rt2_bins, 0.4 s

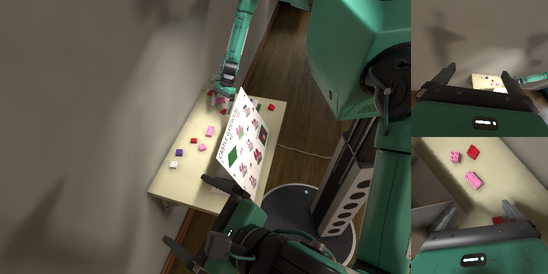R 417 -409 98, 31 35 -88, 59 -80 -11, 106. L 537 420 636, 65 -68 -34, -61 -73 30, 110. Base. Camera 491 637 1065, 1 -66 -75, -99 7 -8

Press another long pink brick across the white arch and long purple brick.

0 156 151 121 137 103 179 10 128 128 128 128 128 128 0 128 128 128
